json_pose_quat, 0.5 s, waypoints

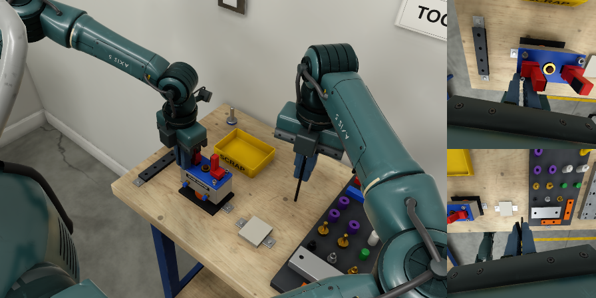R 496 -196 223, -2 0 -100, 20 -98 0, 4. L 458 67 102, -1 1 -100, -13 -99 0, 8. Base. Camera 57 -368 707, 56 45 -69, 64 -77 2
{"right": {"position": [0.496, -0.196, 0.223], "rotation": [0.001, 0.995, 0.102, -0.010], "gripper": 0.004}, "left": {"position": [0.458, 0.067, 0.102], "rotation": [0.003, -0.998, 0.064, 0.005], "gripper": 0.008}, "base": [0.000, 0.000, 0.000]}

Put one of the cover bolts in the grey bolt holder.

{"right": {"gripper": 0.000}, "left": {"position": [0.458, 0.065, 0.109], "rotation": [0.005, -0.992, -0.124, 0.003], "gripper": 0.000}}
